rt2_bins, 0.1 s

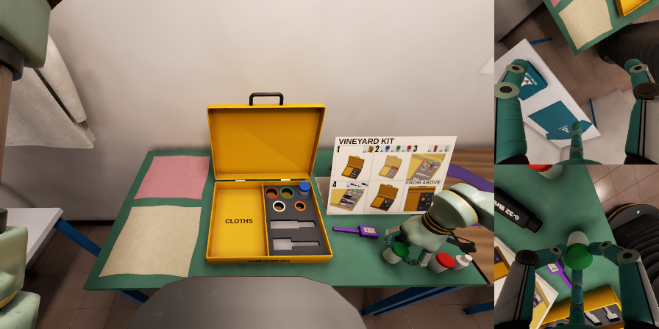R 348 -465 90, 0 0 -100, -51 86 0, 37, tips 0 -23 147, 24 14 146, -24 15 147. L 327 451 598, 0 0 -100, 0 -100 0, 142, tips 0 82 147, 71 -41 147, -71 -41 147. Base. Head 0 46. Camera 106 -2 708, 69 0 -72, 0 -100 0

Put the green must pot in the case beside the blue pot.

0 132 136 141 128 128 128 216 128 128 128 127 128 128 128 128 128 128 128 128 128 128 128 0 128 128 128 128 128 128 128 128 128 128 128 128 128 128
